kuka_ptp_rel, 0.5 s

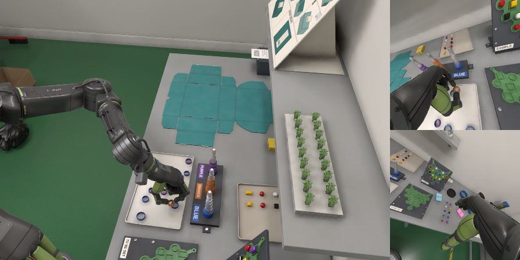R joints 120 36 -81 109 -94 96 -107, 445 -103 334, 0 0 -100, 100 0 0, 96, tips 15 -12 123, 21 106 124, 4 106 125, -13 107 122, -28 104 102. L joints 64 52 -67 105 42 -79 88, 556 255 57, 10 -22 -97, -84 -55 4, 7, tips 18 -30 107, 19 -61 108, 7 -44 69, -10 -41 61, -21 -40 55. Torso joints 348. Base. Camera 787 -288 913, -21 69 -69, 95 30 1

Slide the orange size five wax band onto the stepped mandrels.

R: PTP_REL {A1 0.06, A2 -0.02, A3 0.04, A4 -0.04, A5 0.06, A6 0.05, A7 -0.02}
L: PTP_REL {A1 9.72, A2 -4.60, A3 1.22, A4 -15.86, A5 -0.14, A6 -8.19, A7 1.70}
L: GRIP(4.1)
